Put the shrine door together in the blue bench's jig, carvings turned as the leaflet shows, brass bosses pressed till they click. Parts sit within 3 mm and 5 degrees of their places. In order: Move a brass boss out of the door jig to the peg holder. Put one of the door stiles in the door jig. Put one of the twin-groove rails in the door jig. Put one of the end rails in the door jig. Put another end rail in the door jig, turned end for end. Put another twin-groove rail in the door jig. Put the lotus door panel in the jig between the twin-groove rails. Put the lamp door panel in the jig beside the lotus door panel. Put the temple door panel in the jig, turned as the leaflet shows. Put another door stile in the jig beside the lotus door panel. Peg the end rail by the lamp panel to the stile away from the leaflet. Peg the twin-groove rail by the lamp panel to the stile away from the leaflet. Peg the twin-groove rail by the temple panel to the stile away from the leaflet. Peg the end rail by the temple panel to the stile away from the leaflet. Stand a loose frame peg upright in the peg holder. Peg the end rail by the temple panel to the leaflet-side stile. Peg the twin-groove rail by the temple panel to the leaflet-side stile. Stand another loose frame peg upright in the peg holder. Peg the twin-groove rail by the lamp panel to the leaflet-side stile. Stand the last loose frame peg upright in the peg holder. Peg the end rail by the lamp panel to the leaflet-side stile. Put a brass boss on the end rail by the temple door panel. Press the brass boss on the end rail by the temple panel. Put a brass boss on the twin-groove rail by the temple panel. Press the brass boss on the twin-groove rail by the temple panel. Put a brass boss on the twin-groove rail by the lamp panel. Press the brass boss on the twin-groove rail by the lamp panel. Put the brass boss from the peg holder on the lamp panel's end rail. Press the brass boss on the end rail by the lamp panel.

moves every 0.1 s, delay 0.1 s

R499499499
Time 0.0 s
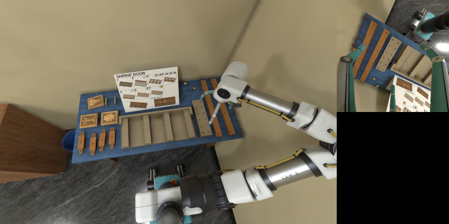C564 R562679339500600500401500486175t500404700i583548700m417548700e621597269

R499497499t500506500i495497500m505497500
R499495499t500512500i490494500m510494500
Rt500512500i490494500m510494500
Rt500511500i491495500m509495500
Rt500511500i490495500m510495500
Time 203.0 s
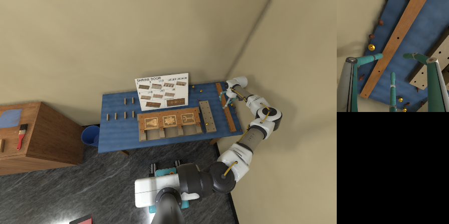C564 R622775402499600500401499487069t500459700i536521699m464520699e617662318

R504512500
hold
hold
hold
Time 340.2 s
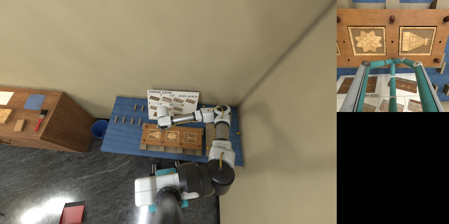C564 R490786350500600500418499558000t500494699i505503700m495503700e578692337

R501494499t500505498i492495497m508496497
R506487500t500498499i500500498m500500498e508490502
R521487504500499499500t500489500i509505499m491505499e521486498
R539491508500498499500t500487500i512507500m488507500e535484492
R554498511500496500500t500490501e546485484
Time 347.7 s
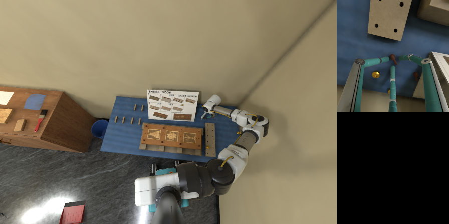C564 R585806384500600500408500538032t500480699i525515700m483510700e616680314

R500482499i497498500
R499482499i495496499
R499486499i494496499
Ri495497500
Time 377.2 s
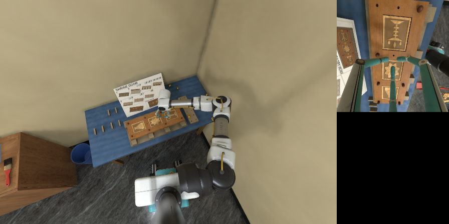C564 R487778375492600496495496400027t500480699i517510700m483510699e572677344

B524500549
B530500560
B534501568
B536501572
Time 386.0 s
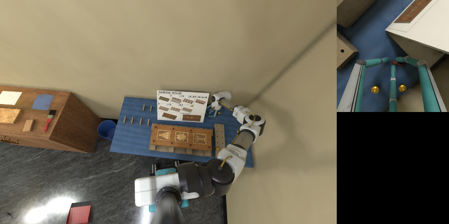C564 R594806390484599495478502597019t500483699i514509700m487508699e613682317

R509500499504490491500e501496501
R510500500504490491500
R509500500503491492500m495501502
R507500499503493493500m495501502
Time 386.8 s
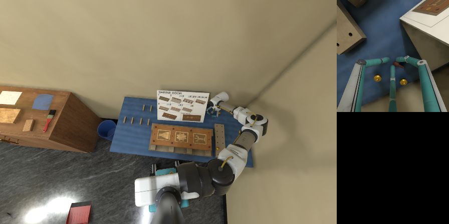C564 R600806391500600500462500593020t500483699i515509700m486508700e615680317

Rt500505500i495497500m505497500
Rt500505500i496498500
Rt500505500i500501500m501500500
Rt500505500i500501499
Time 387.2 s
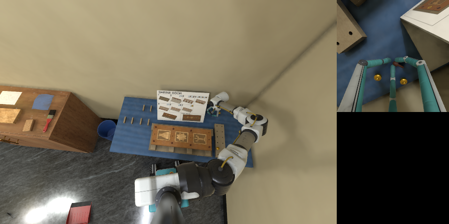C564 R600806391500600500462500593014t500488699i512506700m487507700e615680316

Rt500505500
Rt500505500
Rt500501500
Rt500500499i498499499m503498499
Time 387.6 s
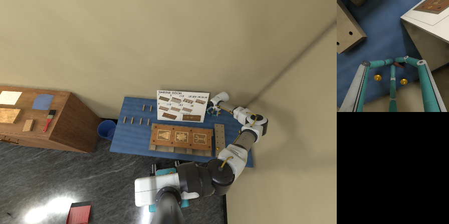C564 R600806391500600500462500593010t500495699i513507699m487508700e615680316

Rt500501499i497498499m504497499
hold
hold
Rt500499500m502498500
Rt500495500i499500500m500499500
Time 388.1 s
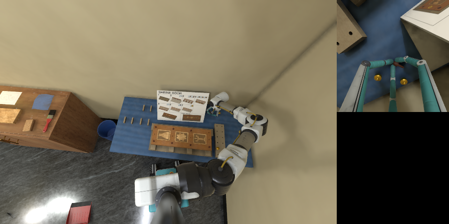C564 R600806391500600500462500593009t500495699i513507699m488507699e615680316

Rt500490500i502502500m498501500
Rt500490501i502502501m497502501
Ri502502501m497502501
Rt500497501i502502501m497502501
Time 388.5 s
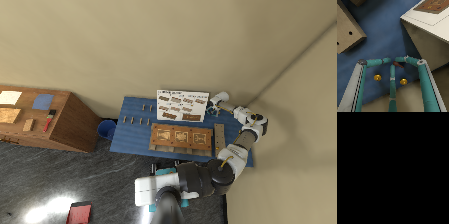C564 R600806391500600500462500593017t500485699i513508699m487507699e615680316

R498500500500499500500t500497500m497502500
R498500501500498500500i503502500m497502500
R498500503500498500500i503502501m497502501
R497499504500497500500t500498501
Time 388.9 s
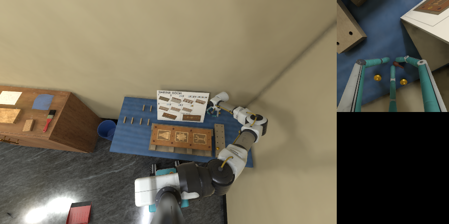C564 R600806391500600500461500592021t500482699i514508699m485509699e614680317

R497499504t500499500i501501500m499501500
Rt500502500i498500500m502499500
Rt500503499i497499499
hold
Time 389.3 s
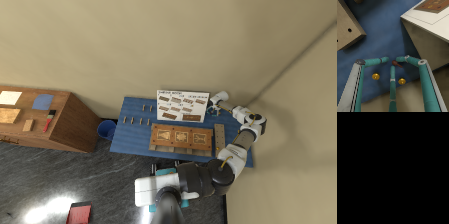C564 R600806393500600500459500591022t500482699i515508699m485508699e613681318

Rt500502500
Rt500501500m501500500
Rm502500500
Ri499499500
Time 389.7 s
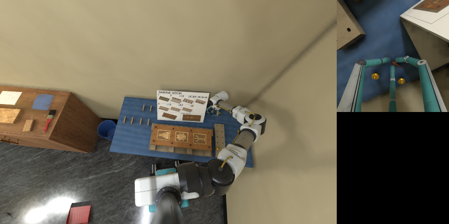C564 R600806393500600500459500591018t500484699i513507698m486507699e613681318

hold
hold
Rt500501500i499500500m502500500
hold
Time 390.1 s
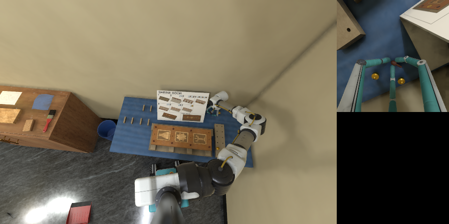C564 R600806393500600500459500591017t500485699i513507699m486507699e613681318

hold
hold
Ri498500500
hold
Rm502499500
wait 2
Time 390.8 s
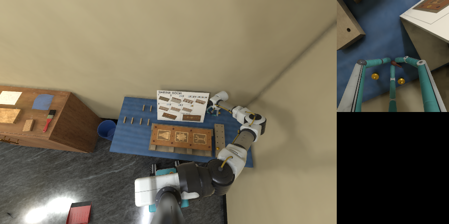C564 R600806393500600500459500591016t500485699i512507699m487507699e613681318

hold
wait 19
Rt500501500i498499499m503499499
Rt500502500i497498499m504499499
Rm504498499
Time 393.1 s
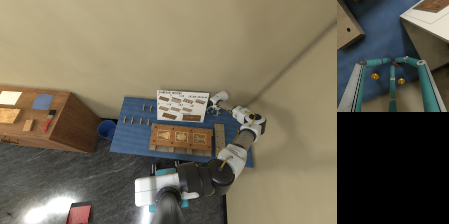C564 R600806393500600500459500591015t500487699i512506699m487507699e613681317

R499498499
hold
hold
Ri496499499
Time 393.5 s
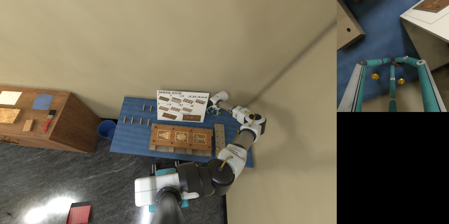C564 R599806393500600500459500591014t500487699i512506699m488506699e613681317

Rm503499499
hold
Rt500501499i497499499
hold
hold
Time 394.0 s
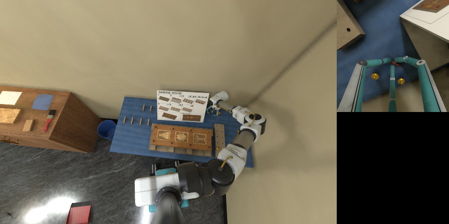C564 R599806393500600500459500591014t500487699i512506699m487506699e613681317

hold
R499490498t500501500
R499480498
R499467499m504500499
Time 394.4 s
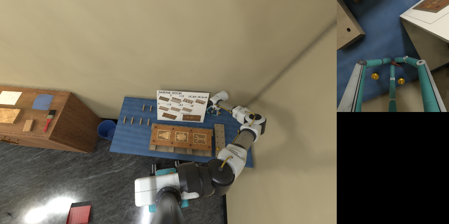C564 R599805392500600500459500591014t500487698i512506699m487506699e614679317

R500459498
R500461499m504499499
R499469498
R499481499
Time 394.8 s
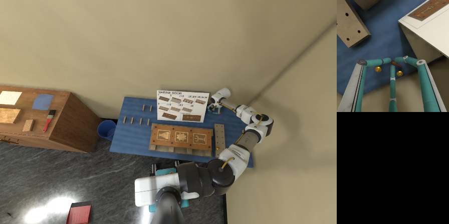C564 R600793393500600500459500591014t500487698i512506699m488507699e619674314

R499490499
hold
hold
hold
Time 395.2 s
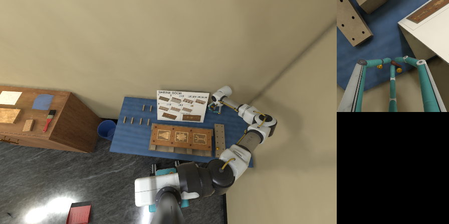C564 R599790393500600500459500591014t500487699i512506699m488507699e619673313

B500500499
B498501492
B495503479
Ri496500499m503498499 B491506464
B488508451
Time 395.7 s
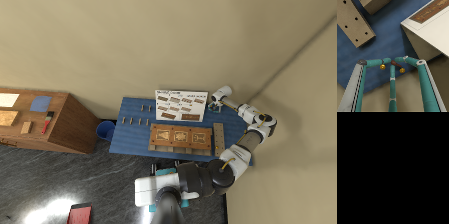C565 R599790392500600499459500591014t500487698i512506699m488506699e620673309

B486510441
Ri497499499m504499499 B484512433
B483512429
B483512429
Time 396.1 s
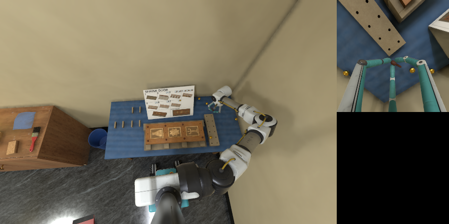C564 R599790392500600500459500591014t500487699i512506699m487506699e620673308

B484511432
B485510438
B487508447
B490506460
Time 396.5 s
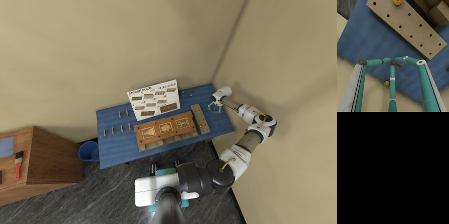C564 R599790393500600500459500591014t500487699i512506699m488506699e620673311

B494504474
hold
hold
hold
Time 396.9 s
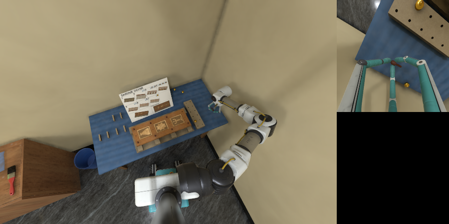C564 R599790393500600500459500591014t500487699i512506699m488506699e619673314

hold
hold
hold
Ri497498499m504500499
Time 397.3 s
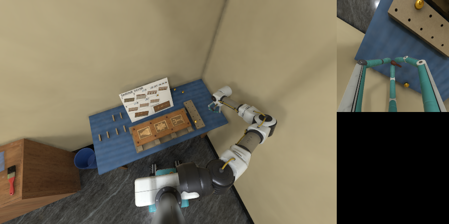C564 R599790393500600500459500591014t500487699i512506699m488506699e619673314

hold
Rm504499499
Ri496499499
Ri496500499
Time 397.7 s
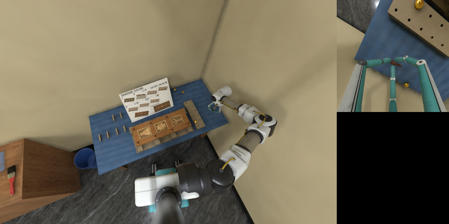C564 R599790393500600500459500591014t500487699i512505699m488507699e619673313

hold
hold
R494497494500490500500
R490495490500479500500
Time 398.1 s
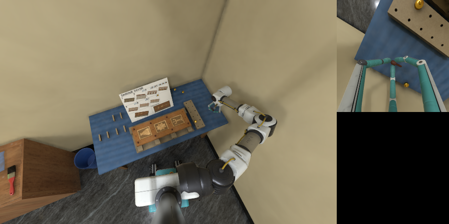C564 R599790393500600500458500591014t500487699i512506699m488507699e619673313

R485494485500469500500
R483493482500463500500
R481493481500460500500
R480493480500458500500
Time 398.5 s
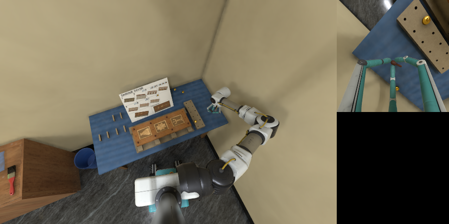C564 R595788388500600500429500570014t500487699i512506699m488507699e622672310

R480493481500458500500m503498499e506494493
R480493481500458500500e505493495
R480492481500458500500
R480493480500458500500m504499499
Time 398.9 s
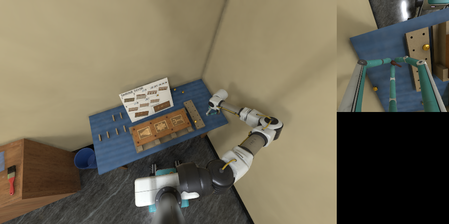C564 R588786382500600500404500527014t500487699i512506699m488506699e624670308

R481492481500458500500i496499499
R481493480500459500500
R480493481499458500500
R480493481499458500500
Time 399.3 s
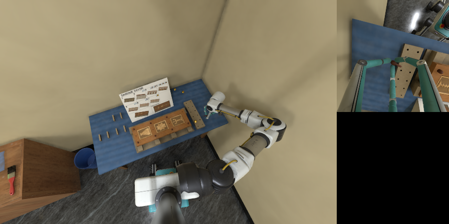C564 R582784376500600500402500478014t500487699i512506699m488506699e626669306

R480493481500458500500e503494497
R481493481500458500500
R482494482500458500500
R483494483500458500500
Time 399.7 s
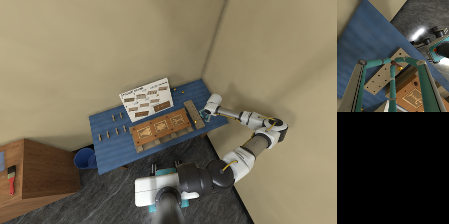C564 R576782370500600500425500434014t500487699i512506699m488506699e626667306

R484496484500459500500
R485496486500459500500
R486497487500459500500
R487497487500461500500
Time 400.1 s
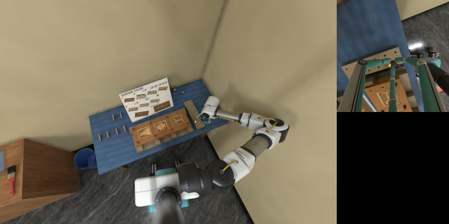C564 R571781365500600500465500406014t500487699i512506699m488506699e627667305

R486500486500472500500
R485502485e499498502
R488503488e499499502
hold
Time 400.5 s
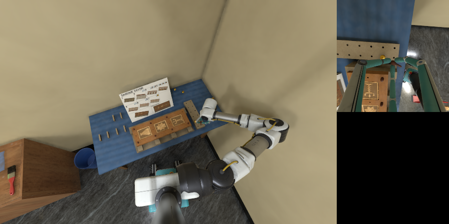C564 R566782360500600500495500400014t500487699i512506699m488506699e626667306

hold
hold
hold
R499499499500500500500i496498499
hold
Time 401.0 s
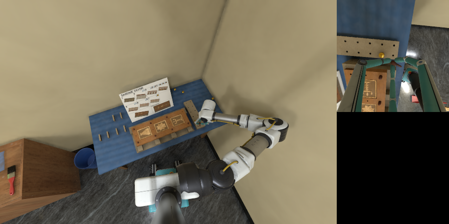C564 R565782359500600500495500400014t500487699i512506699m488506699e626667306

hold
Ri496499499
hold
hold
R500502497510500499500
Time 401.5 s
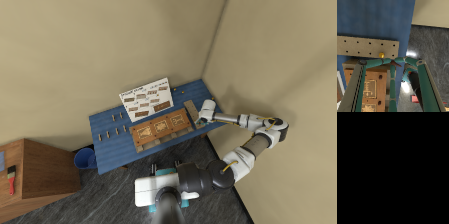C564 R565782360500600500495500400014t500487699i512505699m488506699e626667306

R500505495520500499500
R499507492528500498500
R498507491532499499500
R497509491534499499500
